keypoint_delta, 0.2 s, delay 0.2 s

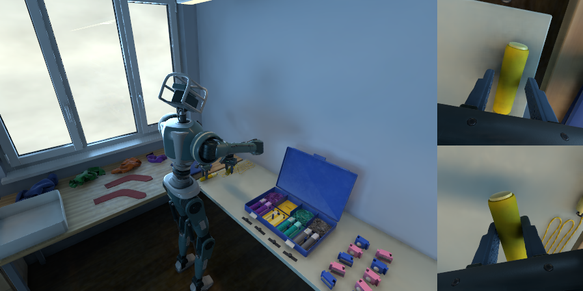R 71 917 1435, 4 100 8, -87 0 50, 30. L -127 1026 1533, -1 100 0, -56 0 83, 45. Base. Camera 1064, -1 44 90, 100 1 0

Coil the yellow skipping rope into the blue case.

R500500500473500515526500485 L499523500523500467478500533 B500500500
